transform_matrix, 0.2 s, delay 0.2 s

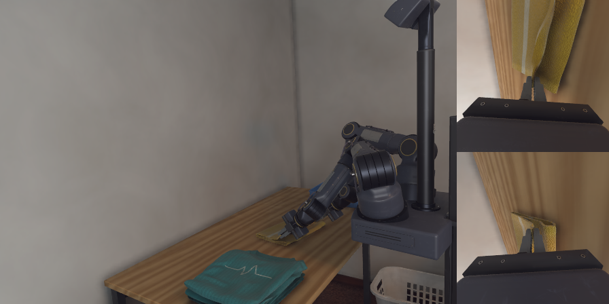R 486 -131 802, 77 -1 -64, -64 1 -77, 4. L 500 133 803, 77 -1 -64, -64 1 -77, 4. Base. Camera -418 1306 1404, 71 -69 -15, -70 -71 -8
right matrix: -0.013 -0.643 0.766 0.486 -1.000 0.010 -0.008 -0.131 -0.003 -0.766 -0.643 0.802; gripper: 0.004
left matrix: -0.014 -0.641 0.767 0.500 -1.000 0.009 -0.011 0.133 0.000 -0.767 -0.641 0.803; gripper: 0.004
base: 0.000 0.000 0.000

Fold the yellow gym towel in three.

right matrix: -0.013 -0.640 0.768 0.484 -1.000 0.012 -0.008 -0.131 -0.004 -0.768 -0.640 0.802; gripper: 0.000
left matrix: -0.014 -0.638 0.770 0.499 -1.000 0.009 -0.011 0.133 0.001 -0.770 -0.638 0.804; gripper: 0.000
